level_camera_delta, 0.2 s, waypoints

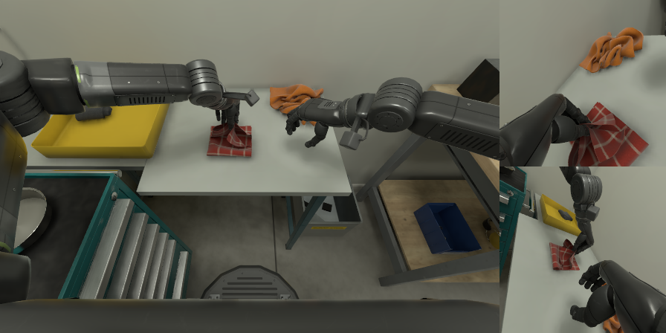R 131 416 374, -16 98 13, -75 -21 63, 41, tips 16 19 125, 21 75 125, 4 75 125, -12 75 122, -27 77 110. L -55 468 468, -1 100 -6, -28 -6 -96, 0, tips 15 -41 126, 23 -52 126, 2 -49 126, -13 -47 122, -28 -49 109. Base. Head 0 55. Camera 528, 0 83 56, 100 0 0

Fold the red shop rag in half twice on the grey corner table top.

R500500500t500500500m500500500r500500500l500500500 L500526518497500501500t504465484i495520491m502508495l500500500 B500500500
